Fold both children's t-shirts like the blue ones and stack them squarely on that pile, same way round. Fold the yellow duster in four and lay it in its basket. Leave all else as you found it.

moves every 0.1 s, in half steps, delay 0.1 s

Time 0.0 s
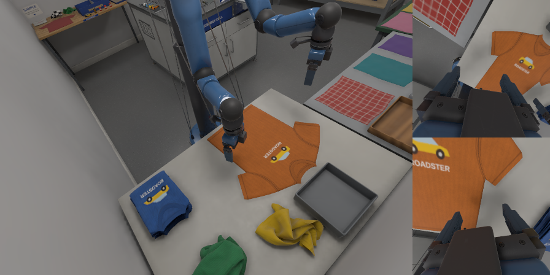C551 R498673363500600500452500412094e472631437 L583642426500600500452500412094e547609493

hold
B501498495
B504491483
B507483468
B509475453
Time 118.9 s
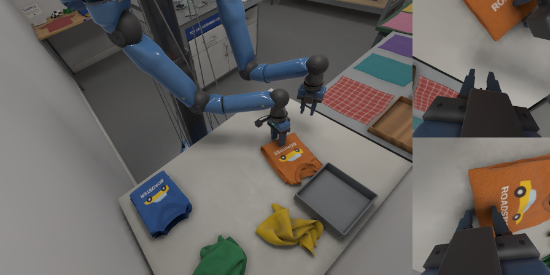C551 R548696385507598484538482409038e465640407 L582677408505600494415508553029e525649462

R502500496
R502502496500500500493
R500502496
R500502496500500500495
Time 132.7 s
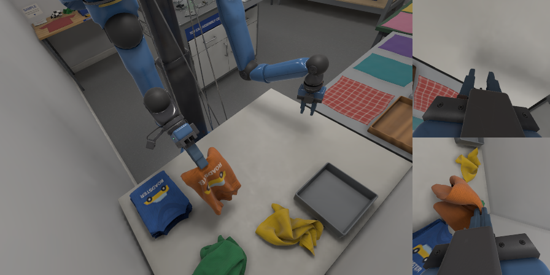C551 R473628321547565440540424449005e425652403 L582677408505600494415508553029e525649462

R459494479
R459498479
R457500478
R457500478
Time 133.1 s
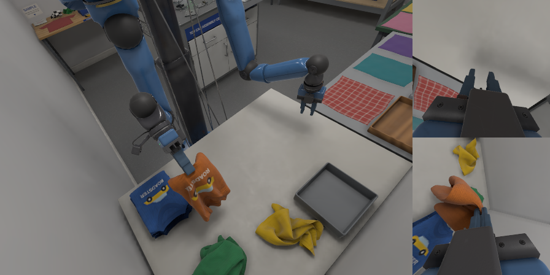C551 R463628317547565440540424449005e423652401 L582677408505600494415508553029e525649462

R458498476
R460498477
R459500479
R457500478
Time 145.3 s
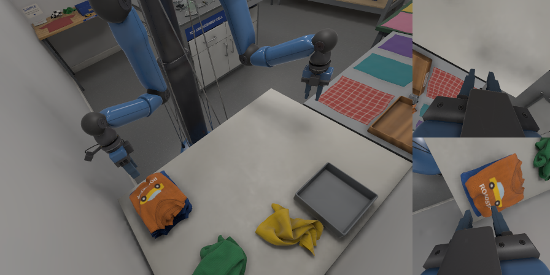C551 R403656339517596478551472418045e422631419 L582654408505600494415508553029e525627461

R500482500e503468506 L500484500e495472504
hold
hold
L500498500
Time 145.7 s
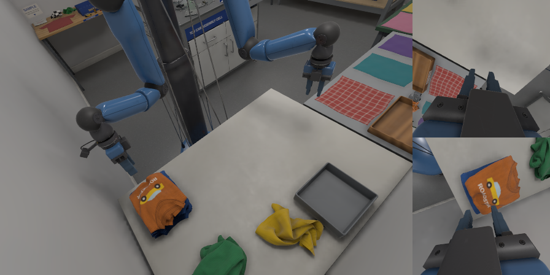C551 R403652339517596478551472418045e422625420 L582650408505600494415508553029e525621462

hold
hold
R506502492501498503504
R513508484504496505513
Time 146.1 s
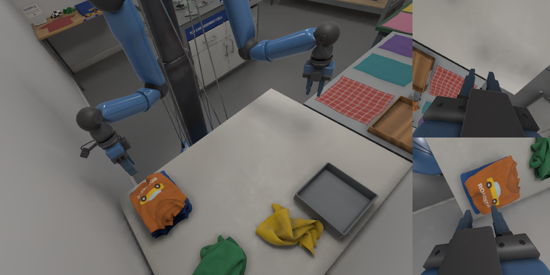C551 R403652338517596478551473418045e422625419 L582650408505600494415508553029e525621462

R521512477506496505500
R526518473507494508523
R527522469509492509500
R527524469509492509511
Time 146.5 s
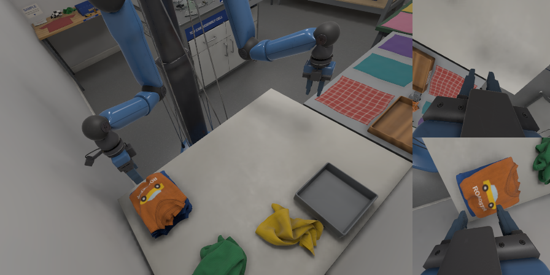C551 R408656333512598484556480420068e420625416 L582650408505600494415508553029e525621462

R526526471509492509500
R526530473509494509503
R523532474509496509500
R523532474507498508500
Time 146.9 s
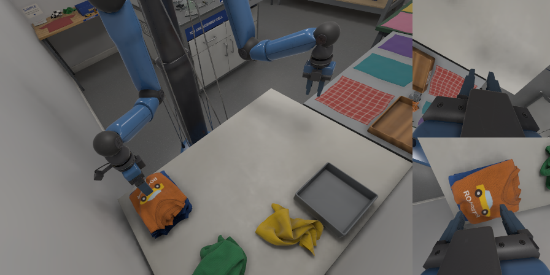C551 R413662326506599492561490421082e419625408 L582650408505600494415508553029e525621462

R519534476508500506500
R516534481508500506503
R512528486506500505500
R506520492
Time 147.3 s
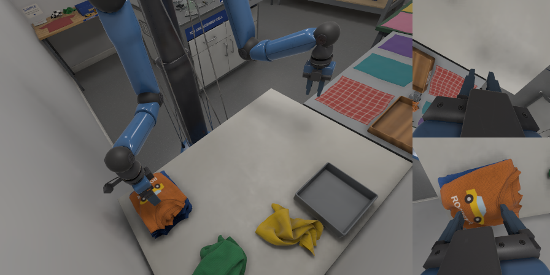C551 R417670321501600498562498421085e419624401 L582650408505600494415508553029e525621462

R505510496502500501500
hold
hold
hold
R500502500
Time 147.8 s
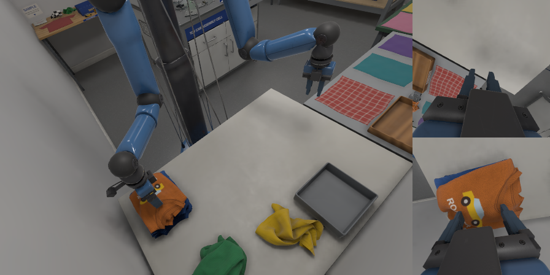C551 R418672320500600500562500421085e420624399 L582650408505600494415508553029e525621462

R500506500
R499510502
R499510502
R500510500
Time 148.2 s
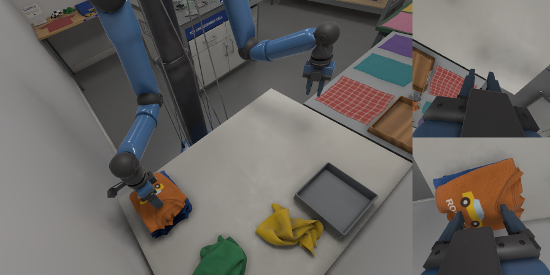C551 R418674320500600500562500421085e420624400 L582650408505600494415508553029e525621462

R500510500
R500510500
R500510500
R500510500
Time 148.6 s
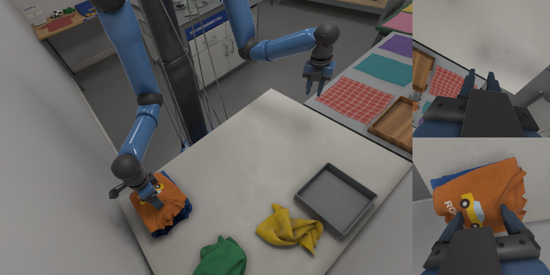C551 R418676320500600500562500421085e420624400 L582650408505600494415508553029e525621462

R500512500
R500512500
R499510502
R499510502
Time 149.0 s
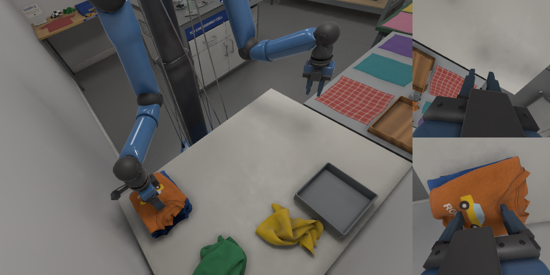C551 R418679320500600500562500421085e420624400 L582650408505600494415508553029e525621462

R500512500
R500514500
R502514501
R500498500
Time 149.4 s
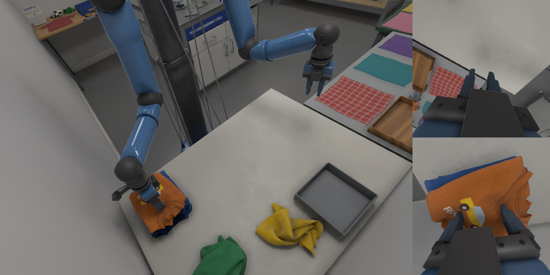C551 R418680320500600499562500421085e420624400 L582650408505600494415508553029e525621462

hold
hold
R500504500
hold
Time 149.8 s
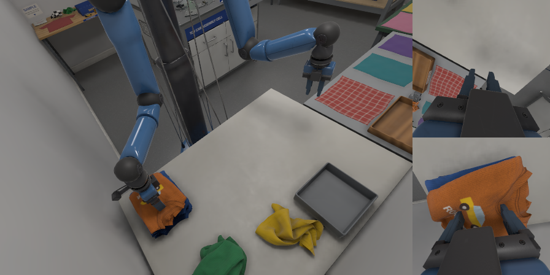C551 R418680320500600500562500421085e420624400 L582650408505600494415508553029e525621462

hold
hold
hold
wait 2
R502486501500500500497
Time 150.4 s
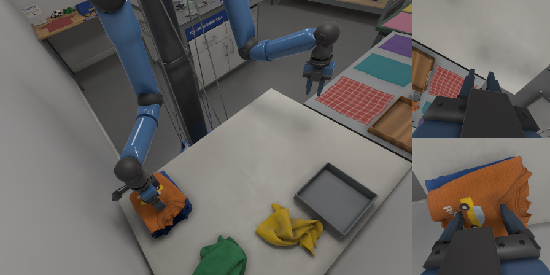C551 R418680320500600500562500421085e420624400 L582650408505600494415508553029e525621462

R507468499498498499490
R513452496
R517442493499500497490
R522450489497500496492
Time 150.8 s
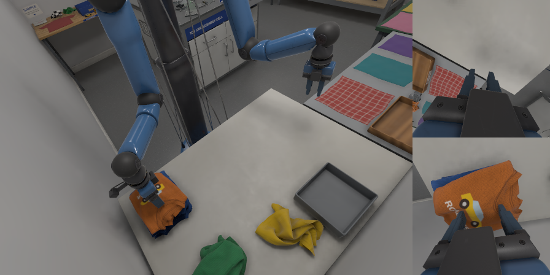C551 R420672319500600498562499422075e420624400 L582650408505600494415508553029e525621462

R530468486499500497489
R538484484
R544492480498500499484
R552496478
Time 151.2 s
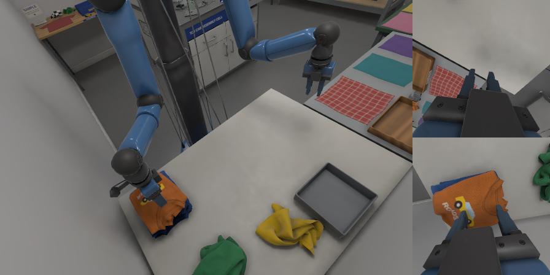C551 R427666316502600498562497422060e421624396 L582649408505600494415508553029e525621462

R560498475498500499496
R566498473
R569496471500500500495
R570498469
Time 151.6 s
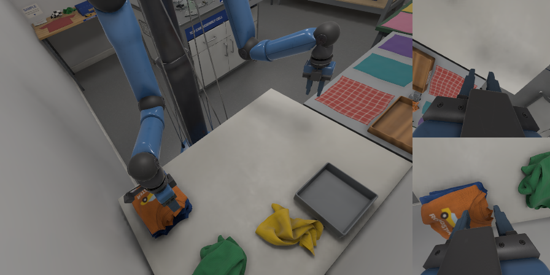C551 R441665310502600497562496422051e424622390 L582650408505600494415508553029e525621462

R570498469499500497496
R569498468
R566498469
R563500470
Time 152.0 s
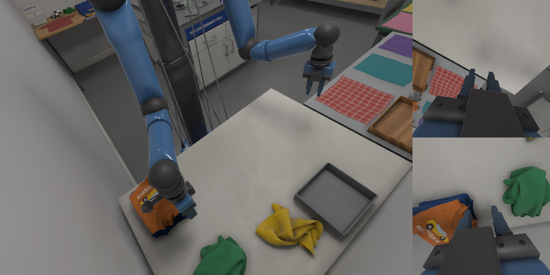C551 R457665302503600497562496422046e430619381 L582650408505600494415508553029e525621462

R560504471498500499496
R558508471
R556512471
R557516469
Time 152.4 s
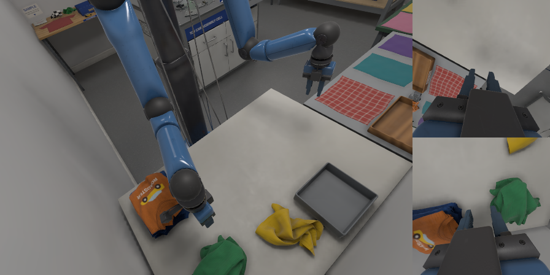C551 R470666295503600496562495422042e437614372 L582650408505600494415508553029e525621462

R557520469
R553522471
R545520474500500500497
R536516478
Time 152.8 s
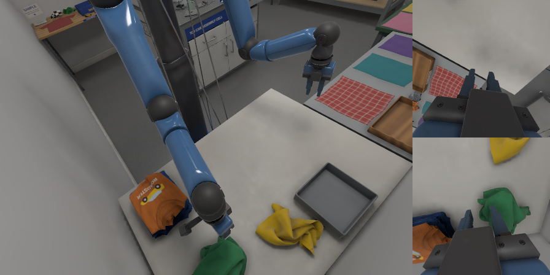C551 R482671288503600496562495422042e444606363 L582650408505600494415508553029e525621462

R526512484
R513506493
R503500499
hold
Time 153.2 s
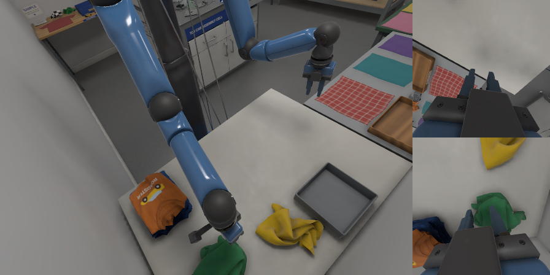C551 R487674285502600496562496422039e449599357 L583650408505600494415508553029e525621462

hold
hold
hold
R500504500 L500504500
R500516500e499518502 L500516500e500516500
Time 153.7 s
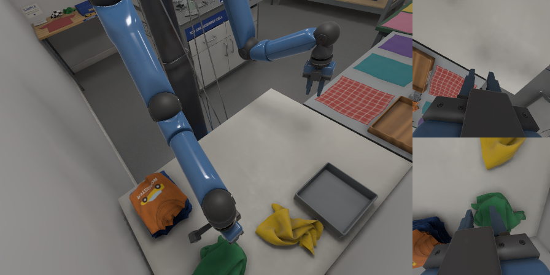C551 R487673285503600496562495422039e449599357 L582650408505600494415508553029e525621462

R500530500e499536502 L500532500e500534500
R499544502e500544500 L500544500e500542500
R501552498e501538498 L500550500e496542503
R500548500e501540498 L500548500e496542503
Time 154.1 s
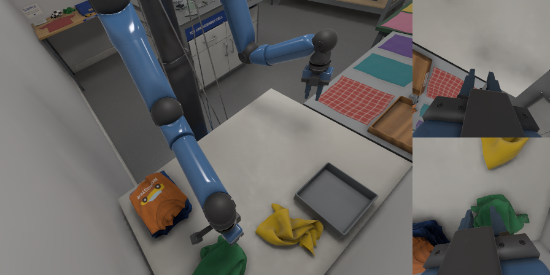C551 R487680285503600496562495422039e449606357 L582656408505600494415508553029e525627462

R500542500e500542500 L500542500e500540500
R500538500e499542502 L499538502e500540500
R500536500e499542502 L499536502e500540500
R500526500e498544504 L500526500e504538497
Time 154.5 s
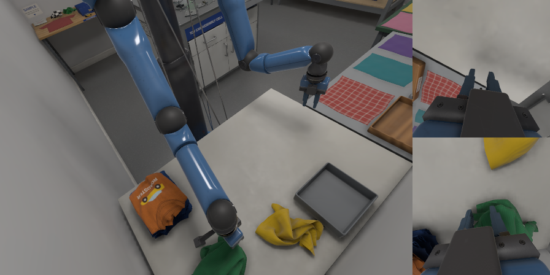C551 R487691285503600496562495422039e449614357 L583667408505600494415508553029e524637462

R500512500e498528504 L500512500e504522497
hold
hold
hold
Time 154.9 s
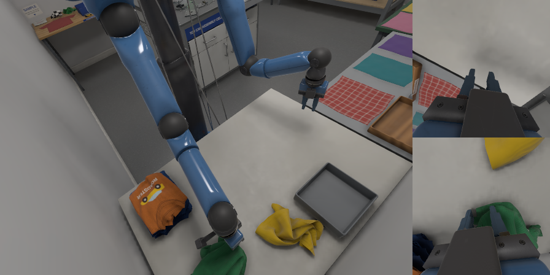C551 R487694285503600496562495422039e449620357 L583670408505600494415508553029e525642462

hold
hold
R500504500
R500510500
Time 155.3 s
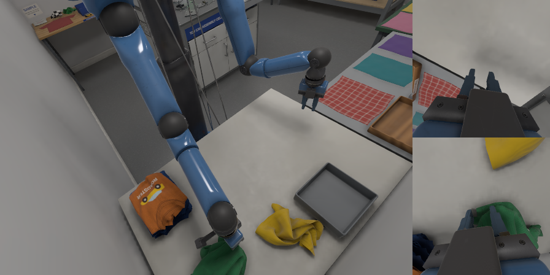C551 R487694285503600496562495422039e449620357 L582670408505600494415508553029e525642462

R500512500
R497512501
R498508499
hold
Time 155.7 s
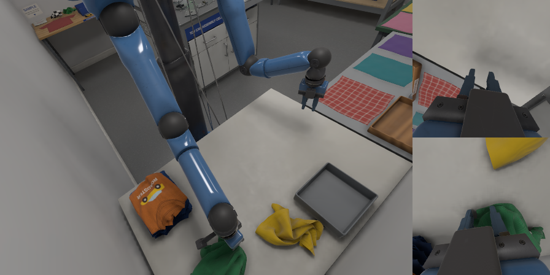C551 R487697285503600496562495422039e449620357 L582670408505600494415508553029e525642462

hold
R499502502
hold
R500502500
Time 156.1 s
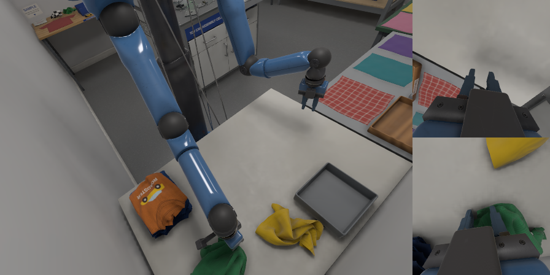C551 R486697285503600496562495422039e449619356 L582670408505600494415508553029e525642462

R500502500500500500496
R501502498
R504504497500500500491
R504502497
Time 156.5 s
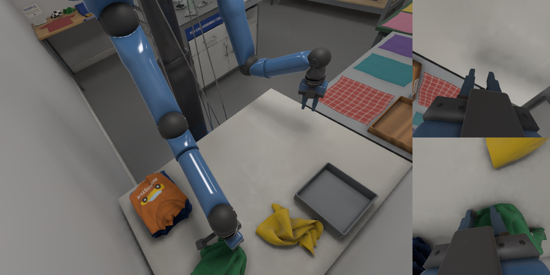C551 R487697285503600496562495422039e449619356 L582670408505600494415508553029e525642462

R501502498500500500490
R501500498
R502502496500500500496
hold
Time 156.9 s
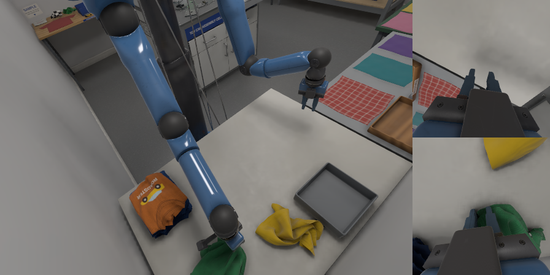C551 R487698284503600496562495422020e450618355 L583670408505600494415508553029e525642462

R504502497500500500494
hold
R501504498501500498496
R502504496
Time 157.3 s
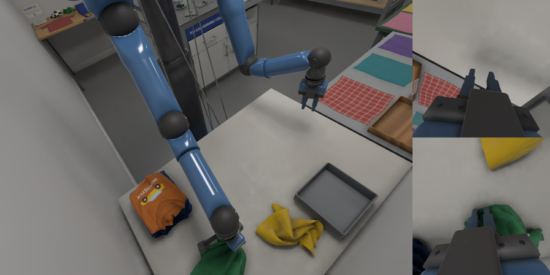C551 R488698284503600495562495422011e451617354 L582670408505600494415508553029e525642462

R502504496502500501496
hold
R501502498
R501504498
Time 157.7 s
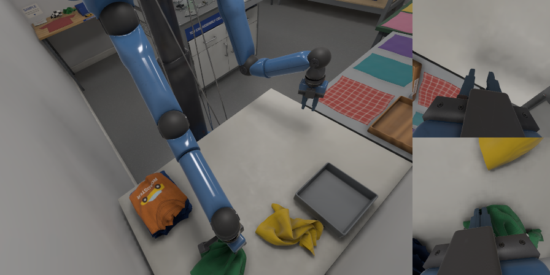C551 R488698283503600496562495422005e452614353 L582670408505600494415508553029e525642462

hold
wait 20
R500502500
hold
R500504500
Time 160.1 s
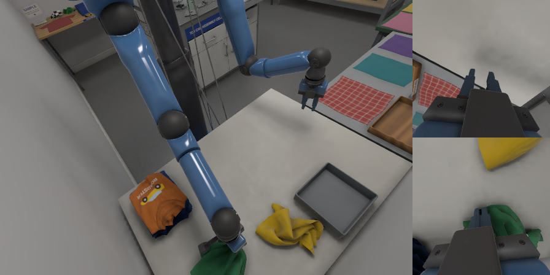C551 R488698283503600496562495422005e452614352 L582670408505600494415508553029e525642462

hold
hold
hold
hold
R500504500
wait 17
R500502500
hold
R500504500
hold
R500504500
hold
hold
hold
R500502500 L501498498
R500494500e499492502 L501490498e500490500
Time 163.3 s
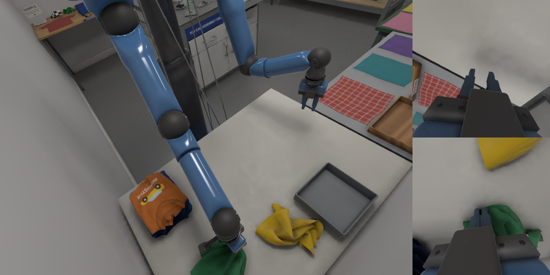C551 R488698283503600496562495422005e452614352 L582670408505600494415508553029e525642462

R500480500e499478502 L500476500e500476500
R500464500e499466502 L500464500e500464500
R500452500e498466504 L499454502e501458498
R499448502e497468505 L499450502e502460496
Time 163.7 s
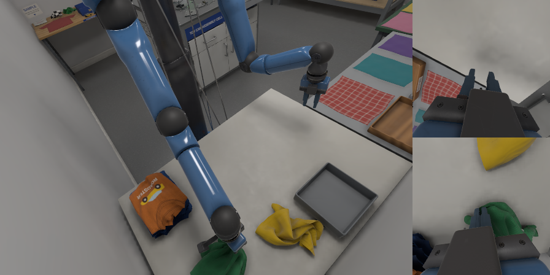C551 R489692283503600496562495422004e452610352 L583664408505600494415508553029e525637462

R499456502e498466504 L500456500e501460498
R500464500e500460500 L500464500e499462502
R501464498e500460500 L500466500e499462502
R500464500e500462500 L500464500e500462500
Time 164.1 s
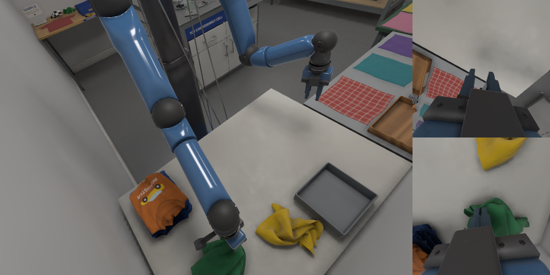C551 R488682283503600496562495422004e451602353 L583654408505600494415508553029e525629461

R499462502e499464502 L500462500e500462500
R499460502e499464502 L499460502e500462500
R500462500e500462500 L499460502e500462500
R500464500e500462500 L500464500e499462502
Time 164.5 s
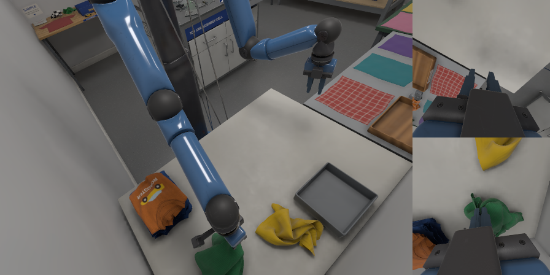C551 R488674283503600496562495422004e451594353 L583646408505600494415508553029e525620461

R500466500e500462500 L500466500e497462501
R500472500e501458498 L498472499e496462503
R500482500e503464495 L500484500e496472503
Re501484498
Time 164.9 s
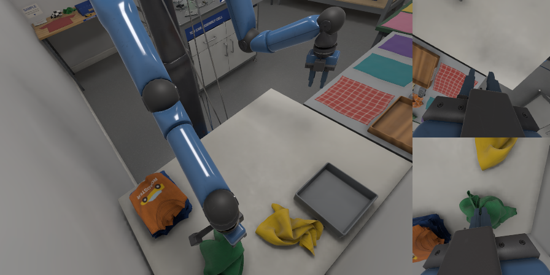C551 R488667283503600496562495422004e452585353 L582639408505600494415508553029e525612462

hold
hold
hold
hold
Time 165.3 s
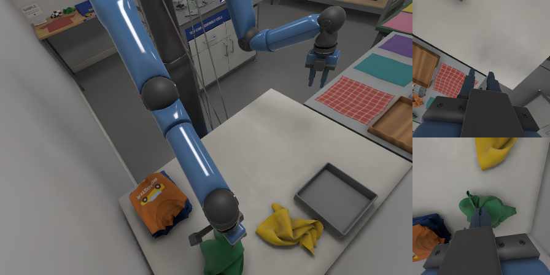C551 R488667283503600496562495422004e452583352 L583639408505600494415508553029e525611462

hold
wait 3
R500484500498500499500
R499468502495500497500
R498454504494500495500
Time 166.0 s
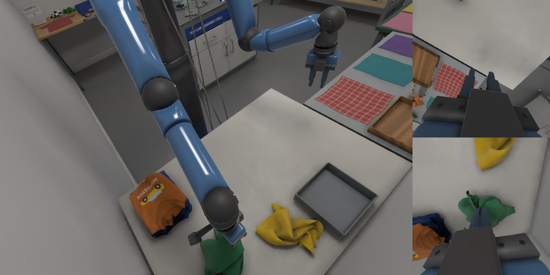C551 R489665282504600495562494422004e451584353 L583639408505600494415508553029e525611462

R499442506494500495500
R500432509492500494500
R502428510490500493500
R502428510490500493500
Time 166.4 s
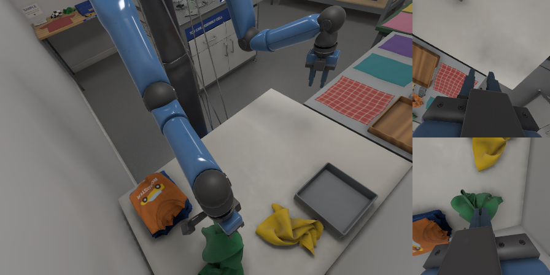C551 R488651284508599489561486422004e447592361 L583639408505600494415508553029e525611462

R503428511493500492500
R505428512493500492500
R505430512490500493500
R504430513489500492500
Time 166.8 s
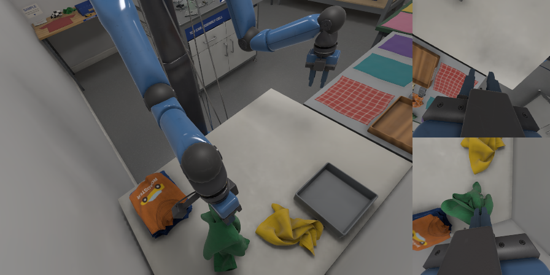C551 R489635286514597482560477424004e445597366 L583639408505600494415508553029e525611462

R503430515488500489500
R505428516484500487500
R508430520482500486500
R511430522483500485500
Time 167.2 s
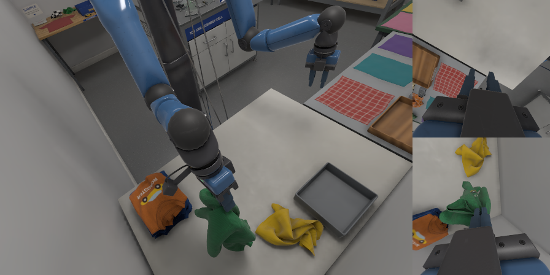C551 R491619290522593471558463427004e444600370 L583639408505600494415508553029e525611462

R512432524483500485500
R511432526482500486500
R512434529482500486500
R514434530483500485500
